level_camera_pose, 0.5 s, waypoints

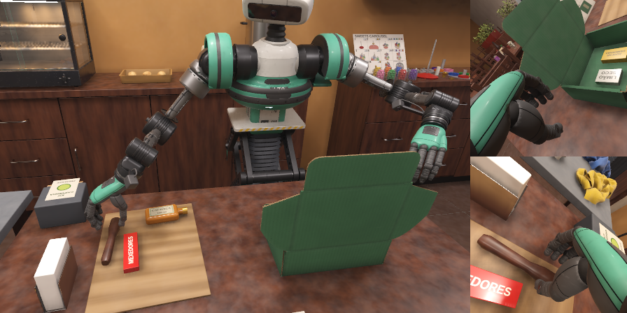R -326 528 669, 1 100 0, -98 1 -19, 43, tips 15 18 124, 21 76 125, 4 76 125, -13 76 122, -27 78 109. L 468 386 709, -14 97 -21, 56 25 79, 42, tips 15 -18 125, 21 -75 125, 4 -75 125, -13 -75 122, -28 -78 109. Base. Camera 1331, 1 44 90, 100 -2 0
R419632417501600500402501481043t500500500i500500500m500500500r500500500l500500500 L617597427486597479556525579042t500500500i500500500m500500500r500500500l500500500 B500500500

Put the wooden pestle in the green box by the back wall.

R418639418501600500402501481008t500514500i500486500m500485500r500488500l500487500
